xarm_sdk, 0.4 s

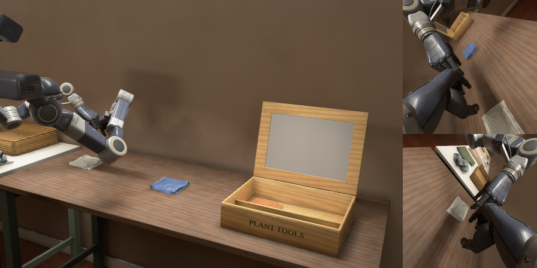R 542 -123 1016, 27 6 -96, -1 100 6, 27, tips 15 18 124, 15 76 125, 7 43 74, -10 40 66, -21 39 59. L 538 -8 1011, 18 0 -98, 0 100 0, 27, tips 15 -18 125, 15 -76 125, 6 -44 74, -10 -40 66, -21 -39 60. Base. Camera -992 -1399 1538, 86 44 -25, 46 -89 2
right.set_servo_cartesian([542.4, -123.4, 1015.8, 176.5, 15.6, 179.6])
right.set_gripper_position(237)
right.move_thumb(15.0, 18.0, 124.2)
right.move_index(14.9, 76.2, 125.2)
right.move_middle(6.5, 43.2, 74.3)
right.move_ring(-10.0, 40.4, 66.4)
right.move_little(-21.3, 39.4, 59.1)
left.set_servo_cartesian([537.7, -8.3, 1010.7, -179.9, 10.3, -179.9])
left.set_gripper_position(241)
left.move_thumb(14.7, -17.7, 124.6)
left.move_index(15.2, -76.1, 125.4)
left.move_middle(6.4, -43.7, 74.3)
left.move_ring(-10.1, -40.1, 66.2)
left.move_little(-21.1, -38.5, 59.6)
base.move(0.0, 0.0, 0.0)

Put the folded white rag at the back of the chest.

right.set_servo_cartesian([534.1, -69.1, 986.8, 178.5, 19.4, 179.8])
right.set_gripper_position(240)
right.move_thumb(15.1, 17.6, 124.2)
right.move_index(15.0, 76.3, 125.2)
right.move_middle(6.5, 43.3, 74.5)
right.move_ring(-10.0, 40.2, 65.9)
right.move_little(-21.0, 39.5, 59.2)
left.set_servo_cartesian([567.0, 21.4, 987.2, -179.8, 11.8, -179.9])
left.set_gripper_position(242)
left.move_thumb(14.7, -18.0, 124.5)
left.move_index(15.2, -75.5, 125.7)
left.move_middle(6.3, -43.9, 74.0)
left.move_ring(-10.2, -40.1, 66.3)
left.move_little(-20.7, -38.6, 59.7)
base.move(0.0, 0.1, 0.0)
